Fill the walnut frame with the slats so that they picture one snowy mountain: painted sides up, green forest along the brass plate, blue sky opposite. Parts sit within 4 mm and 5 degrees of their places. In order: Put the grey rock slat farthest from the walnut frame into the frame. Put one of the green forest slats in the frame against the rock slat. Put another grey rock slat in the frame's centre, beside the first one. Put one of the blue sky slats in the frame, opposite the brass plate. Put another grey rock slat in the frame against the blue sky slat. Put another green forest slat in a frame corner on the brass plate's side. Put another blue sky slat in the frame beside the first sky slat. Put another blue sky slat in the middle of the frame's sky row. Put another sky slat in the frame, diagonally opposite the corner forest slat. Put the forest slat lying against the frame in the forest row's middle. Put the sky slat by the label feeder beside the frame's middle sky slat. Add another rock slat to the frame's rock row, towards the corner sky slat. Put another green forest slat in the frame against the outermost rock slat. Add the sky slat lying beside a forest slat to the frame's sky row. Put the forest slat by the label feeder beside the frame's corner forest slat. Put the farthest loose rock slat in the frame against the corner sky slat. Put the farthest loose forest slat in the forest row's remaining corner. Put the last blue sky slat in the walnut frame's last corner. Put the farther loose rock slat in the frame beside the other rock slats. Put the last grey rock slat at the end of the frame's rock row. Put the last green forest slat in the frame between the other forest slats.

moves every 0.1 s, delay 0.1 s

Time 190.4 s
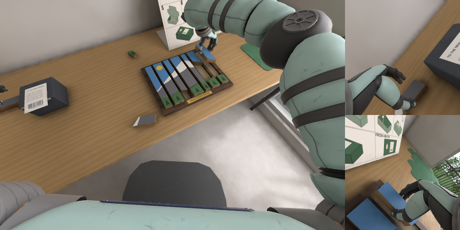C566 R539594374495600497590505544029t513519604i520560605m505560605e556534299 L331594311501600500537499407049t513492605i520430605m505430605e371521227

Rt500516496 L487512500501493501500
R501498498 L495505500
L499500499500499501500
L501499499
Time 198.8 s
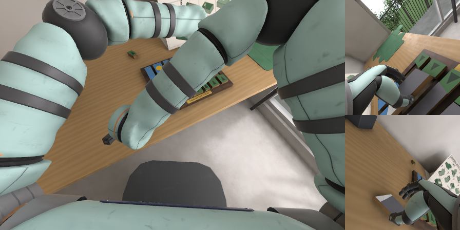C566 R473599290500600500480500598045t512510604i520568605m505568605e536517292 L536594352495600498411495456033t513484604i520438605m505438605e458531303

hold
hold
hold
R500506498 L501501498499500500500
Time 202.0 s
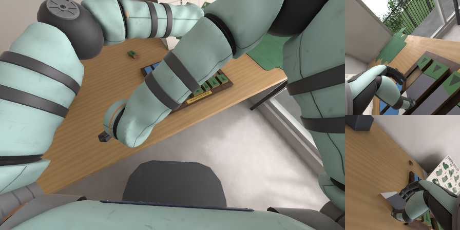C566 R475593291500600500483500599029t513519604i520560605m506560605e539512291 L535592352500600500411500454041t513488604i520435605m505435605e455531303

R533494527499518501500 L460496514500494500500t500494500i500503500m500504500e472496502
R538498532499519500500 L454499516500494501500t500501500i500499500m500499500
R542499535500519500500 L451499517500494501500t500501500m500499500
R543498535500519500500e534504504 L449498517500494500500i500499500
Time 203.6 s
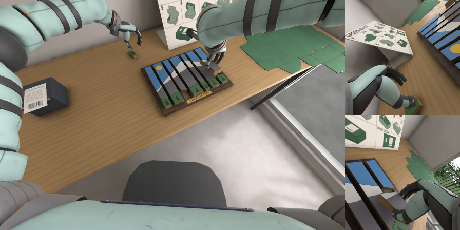C566 R544591348495600497583506556029t512519604i520560605m505561605e579515292 L453593383500600499434500425037t513486604i520436605m505436605e413536298

R508507506501507500500 L490508502500497501500e507506503
R503502501501503499500 L497502499
R502499499
hold
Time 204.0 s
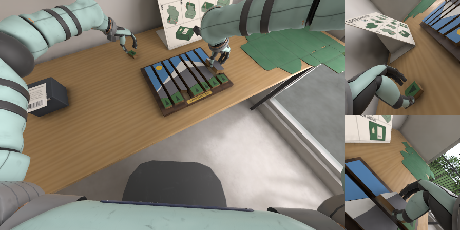C566 R549594352495600497589506544029t512519604i520560605m505561605e578518293 L447598385500600500438500422037t513486604i520436605m505436605e413539298

R500499499
hold
Rt502516497i500493499
hold
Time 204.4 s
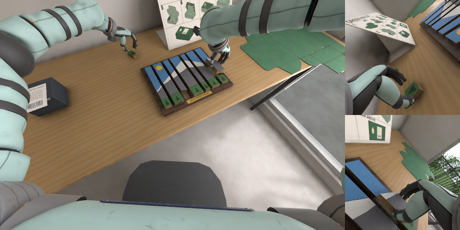C566 R549594353495600498589505544029t512519604i520560605m505561605e578518294 L447598385500600500438500422037t513486604i520436605m505436605e413539298

hold
L502498498
hold
L501498498
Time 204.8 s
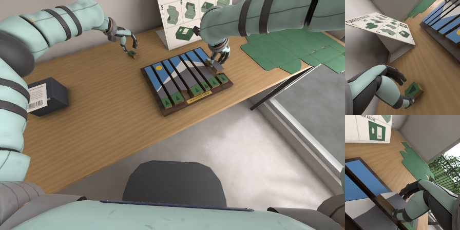C566 R549594353495600498589505544029t512519605i520561605m505561605e578518294 L447598385500600500438500422037t513486604i520436605m505436605e413539298

hold
R500500499500501501500 L500501497
R500503499500501502500 L500508496501499500500
R499505500501501502500 L501512497t500494500i500505500m500505500
R500506499 L501509498t500489500i500511500m500511500
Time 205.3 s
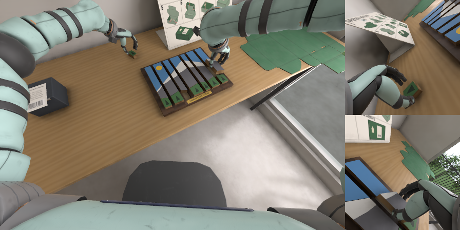C566 R548595353494600497590507544029t512519605i520561605m505561605e578519294 L447600384500600500438500422037t513486604i520436605m505436605e412540298

R501506499500500500500 L500505498t500488500i500511500m500512500
R503505499 Lt500498500i500501500m500501500
R503504498 Lt500494498i499501499m500501498
R502503498 Lt501487496i499503498m500503497
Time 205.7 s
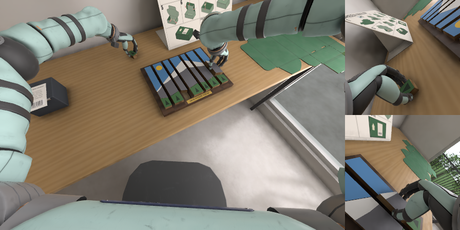C566 R549598353493600498590507543029t512519605i520561605m505561605e578520294 L447604384500600500438500421023t513479605i520444606m505444606e412542298

R502502499 Lt501485495i499506498m500506497
R503500500 L501498498t501487496
R503499499501500499500 Lt501487496i499508498m499508498
R501499498502500497500
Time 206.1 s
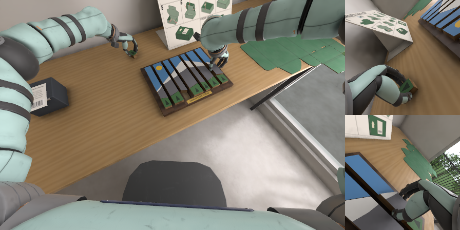C566 R550600353493600498590507543029t512519605i520560605m505561605e578521294 L447604384500600500438500421021t513477604i520443605m506443604e412542298

R500499498502500496500t501508498i499497499m500497499
R500498499501500497500t500501500i500501500m500501500
R500498499501500498500t500499500i500501500
Rt500499500i500502500m500502500
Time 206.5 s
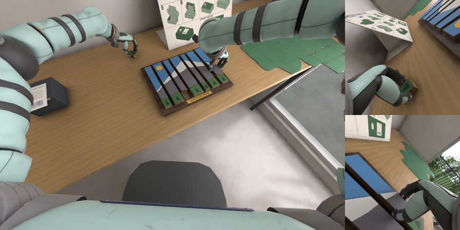C566 R550600353498600500590502543030t512518605i520561605m505561605e577521295 L447604384500600500438500421021t513477604i519443605m505443605e413542298

Rt500498500i500502500m500502500
Rt500498500i500503500m500503500
Rt500496500
Rm500501500
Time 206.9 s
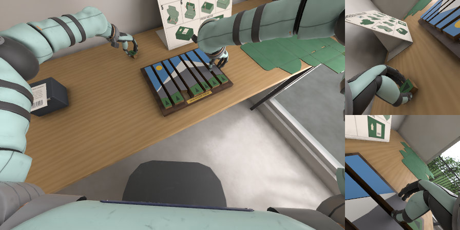C566 R550600353499600501590501543035t512516605i520563605m505564605e576521295 L447604384500600500438500421021t513477604i519443605m505444605e412542298

Rt500496500
L500490498
R501498499t500496500 L500474498
R502496499 L504464495500501500500
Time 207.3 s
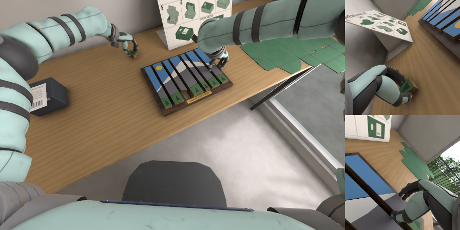C566 R550600353499600501590501543037t512515605i520565605m505565605e576521295 L447602384500600500438500421021t513477604i519443605m505444605e412541298

R501493499t500496500 L511467487500503500500
R500488498t500498500 L520477479499505501500e496481496
R501481498t501500500 L527489472499506501500e497483497
R505478496t501502500 L533496467499506501500
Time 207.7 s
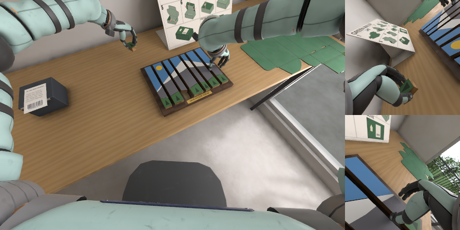C566 R550597353499600501590501543041t512511605i520565605m505565605e577519294 L452590380499600500435500424021t513477604i519443605m505444605e409532296

R513481491 L537498463499506501500
R523487484 L539499461499507501500
R533493478 L540499460499507500500
R539497473 L540499460499506500500e510484501
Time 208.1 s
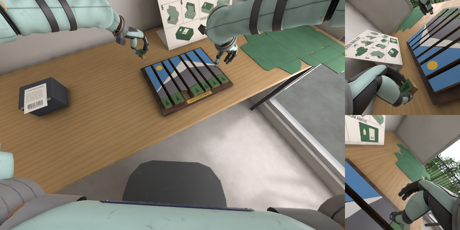C566 R556590349499600501590501543039t513513605i520565605m505565605e583514291 L467590365497600500428498430021t513477604i519443605m505444605e408524294

R544499470499500499500 L540498460499506501500
R546499468 L540498460499507501500
R546498468 L539499461498507501500
R543498470499501499500 L539499461498507501500
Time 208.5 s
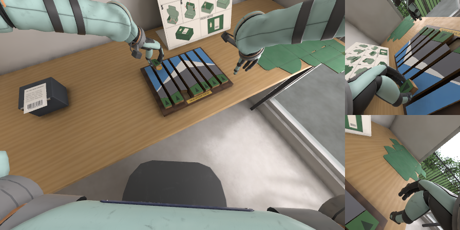C566 R574590337499600501590500544039t513513605i520565605m505565605e600510280 L484589348496600500422497438021t513477604i519443605m505444605e412516294

R535499475 L539498461499507500500
R525499482 L538498461499506500500
R514499490 L537499461499506501500t500486497
R507499495 L534501464499507500500e528494505
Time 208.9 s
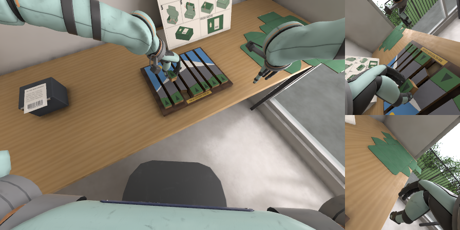C566 R589590327499600501590500543039t513513605i520565605m505565605e613511268 L501589331495600499416495446021t513477604i519443605m505444605e422512296

L528506470499507500500
L520509478499506500500
L511508487499504500500
L505505493
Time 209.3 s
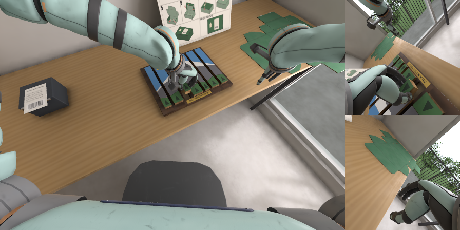C566 R591590326500600500590500543039t513513605i520565605m505565605e615511266 L514592319494600498411493454021t512477604i519443605m505444605e432510298

hold
hold
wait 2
L499499499
R498498499 L497500499
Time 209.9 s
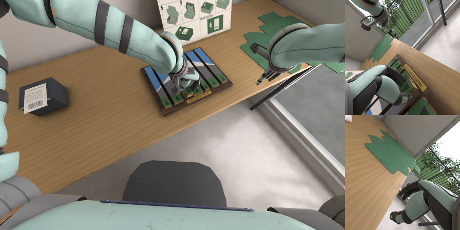C566 R591590326500600500590500543039t513513605i520565605m505565605e615511266 L516594317494600497411493456021t512477604i519443605m505444605e434511299

hold
L498499499
R499498498
hold
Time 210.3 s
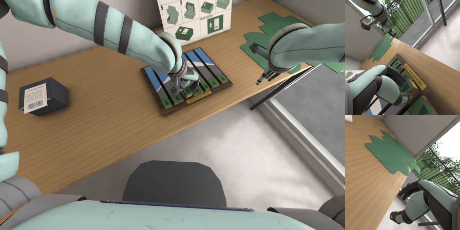C566 R591590326500600500590500543039t513513605i520565605m505565605e615511266 L515594317494600497411493456021t512477604i519443605m505444605e434512299

hold
L499500499500501500500
L500504498
L500506498
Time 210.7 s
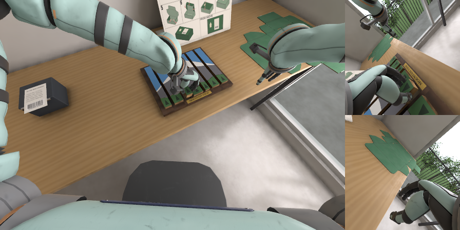C566 R591590326500600500590500543039t513513605i520565605m505565605e615511266 L515595317493600497410493456021t512477604i519443605m505444605e433512299

L500507498
L498507501
L496505504
L497503504
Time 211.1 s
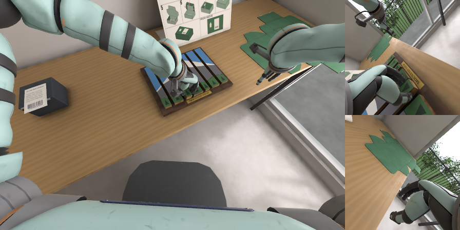C566 R591590326500600500590500543039t513513605i520565605m505565605e615511266 L515598318493600497410493456021t512477604i519443605m505444605e434514300

L498503501500500500500
L500502499
L502500499
L501500499501500498500
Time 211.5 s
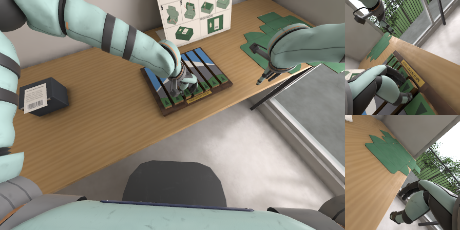C566 R591590326500600500590500543039t513513605i520565605m505565605e615511266 L515600319493600497410493456021t512477604i519444605m505444605e434516301

L499500499502500496500t501486496i500506499m500505498
L498499498502500496500t500494498i500502499m500502499
L497498497501500496500t500499500i500499500m500499500
Lt500501500i500499500m500499500
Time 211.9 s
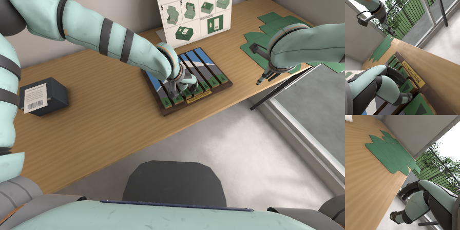C566 R591590326500600500590500543039t513513605i520565605m505565605e615511266 L515600319498600499410498456022t512478604i520443605m505443605e432518301

L499498498501500499500t500502500i500498500m500499500
Lm500499500
hold
hold
